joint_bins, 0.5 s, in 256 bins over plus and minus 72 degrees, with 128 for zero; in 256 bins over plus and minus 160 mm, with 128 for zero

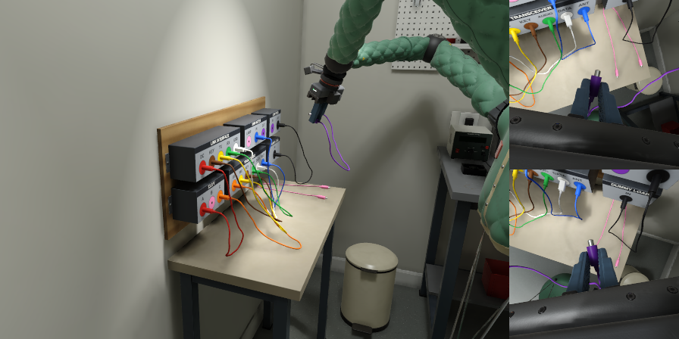R joints 135 57 -124 120 -78 63 28, 711 -257 1108, 34 20 -92, 49 -87 -1, 14. L joints 141 17 -127 115 -68 44 53, 676 -88 1112, 34 -20 -92, -50 -86 1, 14. Torso joints 584. Base. Camera 424 1116 1321, 34 -89 -30, -93 -36 1

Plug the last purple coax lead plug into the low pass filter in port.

115 110 126 111 113 129 178 0 122 123 125 114 124 145 168 0 128 128 128 128
